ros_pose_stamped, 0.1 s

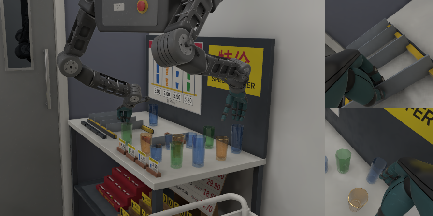R 195 -282 188, -13 21 -97, 99 -2 -14, 96, tips 15 -12 123, 21 106 124, 4 106 125, -13 107 122. L 326 356 36, 3 8 -100, -41 -91 -8, 0, tips 14 -42 123, 24 -53 125, 7 -53 124, -11 -43 56. Base. Camera -1128 -829 519, 82 54 -20, 55 -83 1
right_pose: {position: {x: 0.1947, y: -0.2822, z: 0.1880}, orientation: {x: -0.713, y: -0.690, z: -0.024, w: 0.121}}
right_gripper: {position: 0.0960}
right_thumb: {thumb_x: 0.0150, thumb_y: -0.0120, thumb_z: 0.1231}
right_index: {index_x: 0.0211, index_y: 0.1057, index_z: 0.1242}
right_middle: {middle_x: 0.0040, middle_y: 0.1063, middle_z: 0.1253}
right_ring: {ring_x: -0.0125, ring_y: 0.1067, ring_z: 0.1216}
left_pose: {position: {x: 0.3257, y: 0.3559, z: 0.0361}, orientation: {x: -0.977, y: 0.208, z: -0.004, w: 0.042}}
left_gripper: {position: 0.0000}
left_thumb: {thumb_x: 0.0142, thumb_y: -0.0419, thumb_z: 0.1234}
left_index: {index_x: 0.0237, index_y: -0.0525, index_z: 0.1252}
left_middle: {middle_x: 0.0067, middle_y: -0.0534, middle_z: 0.1241}
left_ring: {ring_x: -0.0107, ring_y: -0.0430, ring_z: 0.0558}
base: {forward: 0.0000, left: 0.0000, turn_left: 0.000}

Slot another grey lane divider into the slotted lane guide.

right_pose: {position: {x: 0.1948, y: -0.2834, z: 0.1889}, orientation: {x: -0.713, y: -0.690, z: -0.024, w: 0.121}}
left_pose: {position: {x: 0.3257, y: 0.3546, z: 0.0423}, orientation: {x: -0.977, y: 0.209, z: -0.002, w: 0.039}}
left_thumb: {thumb_x: 0.0147, thumb_y: -0.0408, thumb_z: 0.1234}
left_index: {index_x: 0.0236, index_y: -0.0531, index_z: 0.1253}
left_middle: {middle_x: 0.0067, middle_y: -0.0540, middle_z: 0.1242}
left_ring: {ring_x: -0.0108, ring_y: -0.0431, ring_z: 0.0558}
base: {forward: 0.0000, left: -0.0001, turn_left: 0.000}
